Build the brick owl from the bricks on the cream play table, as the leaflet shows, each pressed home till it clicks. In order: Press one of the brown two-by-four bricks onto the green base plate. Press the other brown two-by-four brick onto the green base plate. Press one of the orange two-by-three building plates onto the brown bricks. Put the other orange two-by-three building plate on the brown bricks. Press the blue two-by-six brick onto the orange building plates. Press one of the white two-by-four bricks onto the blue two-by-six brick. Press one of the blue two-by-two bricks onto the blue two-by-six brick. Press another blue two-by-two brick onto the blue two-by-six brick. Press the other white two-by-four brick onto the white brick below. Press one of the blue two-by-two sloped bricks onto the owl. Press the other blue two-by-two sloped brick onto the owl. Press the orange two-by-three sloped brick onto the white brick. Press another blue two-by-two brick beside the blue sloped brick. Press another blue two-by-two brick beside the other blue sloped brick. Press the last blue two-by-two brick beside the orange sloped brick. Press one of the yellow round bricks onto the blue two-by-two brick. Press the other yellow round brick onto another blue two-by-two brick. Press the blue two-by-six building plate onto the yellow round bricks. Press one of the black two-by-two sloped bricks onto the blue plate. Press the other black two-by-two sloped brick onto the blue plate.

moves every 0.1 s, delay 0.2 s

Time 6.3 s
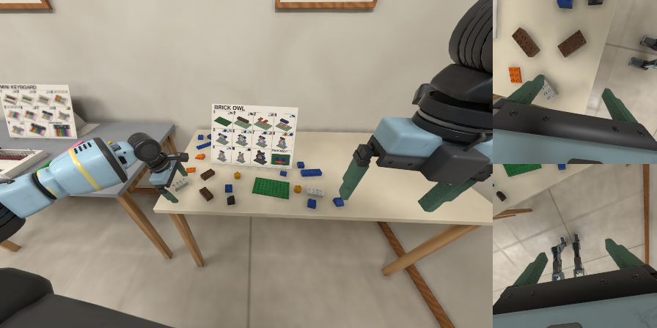C541 R556556290500600500598500481110e620537261 L442624355517598511484514402110e384566290

L516497502499521506500e518493515
L513496503499518506500e517492514
L511496502499516506500e516491513
L510495502499515505500e515493511
L508495502499513504500e513493509
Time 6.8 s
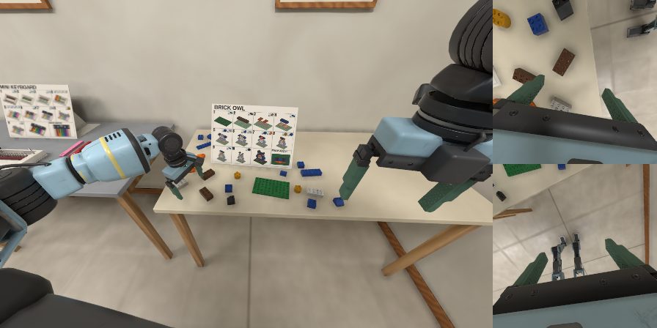C541 R556556289500600500598500481110e620537261 L451623356507600503444506418110e394562298

L506496502499510504500e511493507
L505496502499508503500e509494506
L504497502499507502500e506496504
L502499501500505501500e504498503
L501499500500502501500
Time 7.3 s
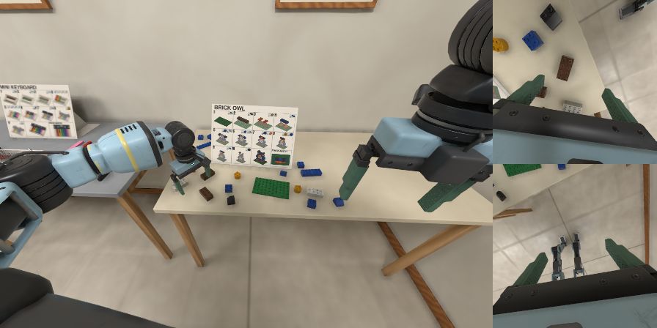C541 R556556290500600500598500481110e620537261 L454621357501600500430501429110e399559302

hold
hold
hold
L503509503500501500460
L506520506500502500460
